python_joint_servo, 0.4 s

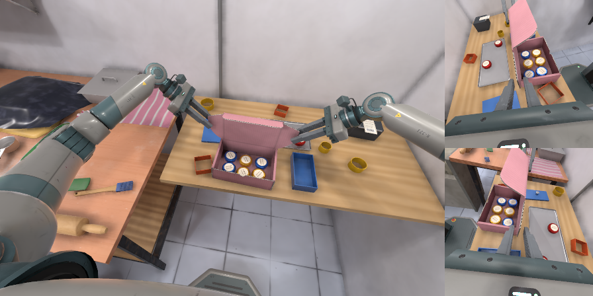R joints 65 48 -74 89 -70 57 -61, 661 -171 167, 8 70 -71, 100 -6 6, 26. L joints 53 36 -47 78 -82 79 -68, 683 162 167, -1 -71 -70, -100 7 -6, 26. Torso joints 850. Base. Head 10 51. Camera 132 13 709, 62 11 -78, 17 -98 0
right.servo_j([1.139, 0.843, -1.300, 1.554, -1.224, 0.989, -1.068])
right.gripper.move(0.026)
left.servo_j([0.929, 0.637, -0.819, 1.365, -1.439, 1.383, -1.193])
left.gripper.move(0.026)
torso.move(0.850)
base.move(0.000, 0.000, 0.000)
head.move(0.175, 0.891)

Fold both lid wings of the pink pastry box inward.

right.servo_j([1.136, 0.841, -1.301, 1.551, -1.226, 0.985, -1.069])
right.gripper.move(0.000)
left.servo_j([0.927, 0.634, -0.822, 1.364, -1.442, 1.379, -1.192])
left.gripper.move(0.000)
